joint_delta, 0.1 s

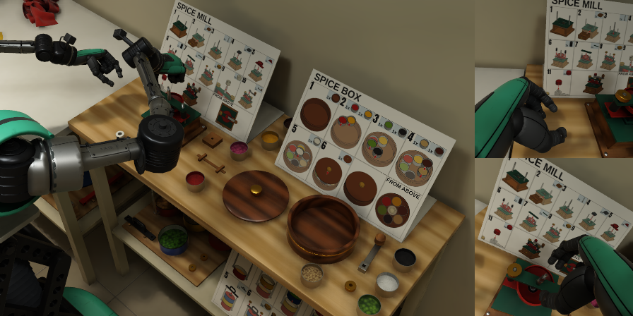R joints 74 25 -81 86 43 -67 75, 581 -3 198, 4 19 -98, 100 -8 3, 42, tips 15 18 124, 23 75 125, 6 75 125, -10 40 66, -22 39 60. L joints 43 61 -64 96 58 -22 67, 550 198 127, 16 -66 -73, -98 -22 -2, 15, tips 15 -26 124, 15 -69 125, 7 -43 74, -10 -41 66, -21 -39 59. Torso joints 413. Base. Camera -250 -994 1231, 52 45 -72, 66 -75 0

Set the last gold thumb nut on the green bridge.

R442637527591503596533499t500500500i500501500m500500500r500500499l500500500 L500502500501502501499499t500500500i500500500m500500500r500500500l500500500 B500500500
